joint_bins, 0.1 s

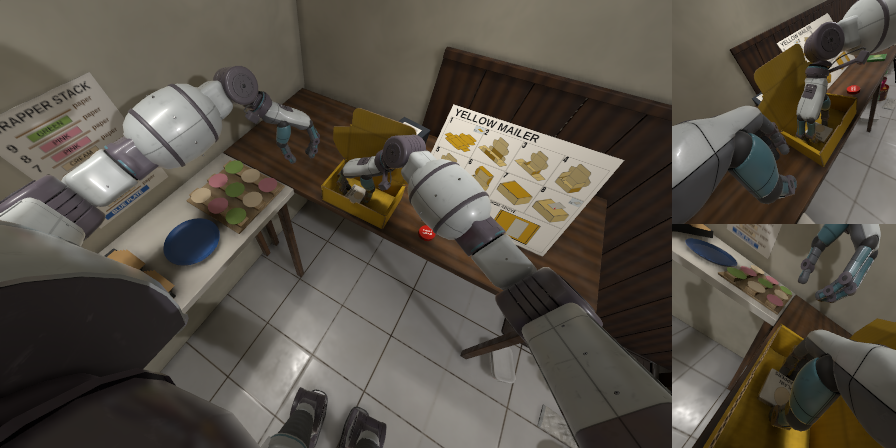R joints 54 12 -57 75 61 -62 -34, 676 157 824, 0 1 -100, 21 98 1, 53, tips 21 19 153, 30 92 155, 6 92 155. L joints 41 54 -31 95 82 -65 -21, 660 331 953, -12 -13 -98, -74 67 0, 38, tips 22 -29 153, 30 -87 154, 6 -87 154. Torso joints 555. Base. Camera 112 24 1522, 51 18 -84, 34 -94 0

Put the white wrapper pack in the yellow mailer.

128 128 128 128 128 128 128 126 128 126 128 128 130 128 128 130 128 128 128 128 128 128 128 128 81 128 128 128 128 128 128 128 128 128 128 128 128 128
